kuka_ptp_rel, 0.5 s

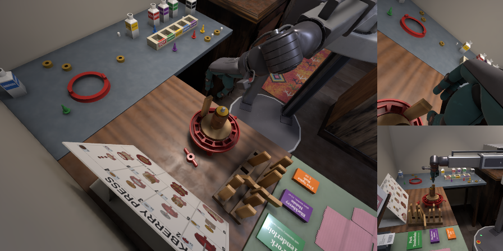R joints 30 90 199 -38 -87 87, 599 -455 217, 0 -2 -100, -43 -90 2, 28, tips 15 26 122, 23 70 123, 6 68 122, -9 30 75, -18 31 67. Torso joints 717. Base. Camera 1023 -443 641, -53 -9 -85, -33 94 10

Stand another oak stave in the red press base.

PTP_REL {A1 -3.70, A2 0.84, A3 -33.8, A4 1.93, A5 7.68, A6 -14.60}
GRIP(27.8)
SET_ring({ring_x -0.2, ring_y 0.6, ring_z 1.0})
SET_little({little_x -0.9, little_y 1.2, little_z 2.3})
